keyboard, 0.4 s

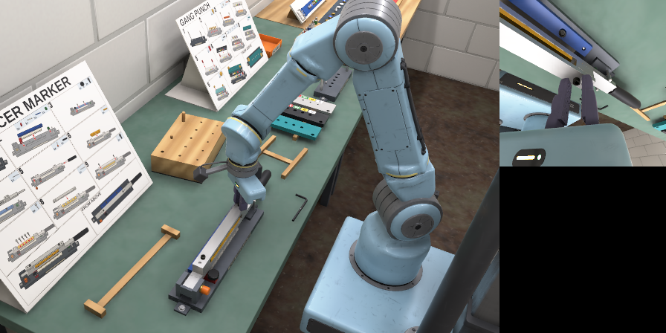R 42 770 853, 0 100 0, -45 0 89, 17. Base. Camera 1717, 5 62 78, 100 -9 0

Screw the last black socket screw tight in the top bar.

> a4 s6 q49
